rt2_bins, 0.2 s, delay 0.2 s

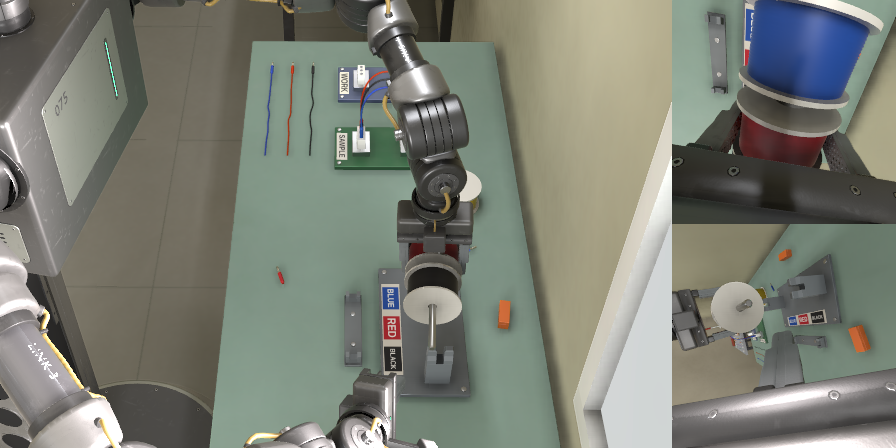R 577 -123 192, 17 86 -48, 11 -50 -86, 0. L 596 108 192, 5 0 -100, 99 13 5, 76. Base. Camera 657 -881 1358, -14 66 -74, 98 21 0

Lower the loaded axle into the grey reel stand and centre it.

0 144 137 113 101 124 135 255 129 130 113 128 130 130 100 128 128 128
